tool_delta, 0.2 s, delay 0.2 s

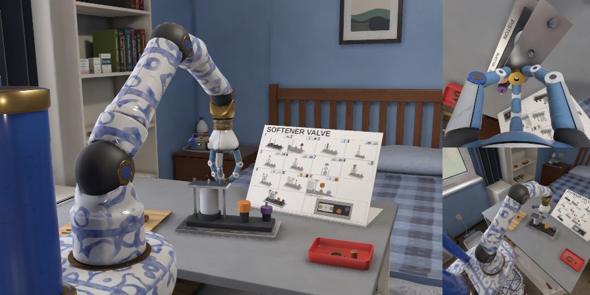R 0 354 1368, 0 100 0, 27 0 96, 23, tips 0 -19 146, 17 9 146, -17 10 146. Base. Camera 510, 0 19 98, 100 2 0

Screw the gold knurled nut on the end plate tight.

R501500499500500609485t500517492i478489486m521488487 B500500500
